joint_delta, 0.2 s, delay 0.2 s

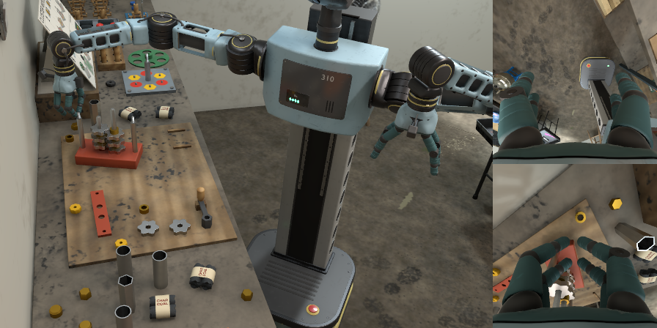R joints 74 98 -78 60 -85 88 -47, 282 -718 139, 0 2 -100, -99 -15 0, 9, tips 18 -14 130, 19 11 129, -19 11 129, -19 -12 129. L joints 139 66 -105 109 -61 112 -44, 376 293 364, 0 0 -100, 0 -100 0, 112, tips 19 66 131, 19 -66 131, -19 -66 131, -19 66 131. Torso joints 643. Base. Camera 1447 324 1051, -75 -29 -59, -40 92 6

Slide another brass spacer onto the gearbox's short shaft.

R436417420331593390429508t500497502i500506503m500506503r500495503 L500501500500500501500500 B500500500
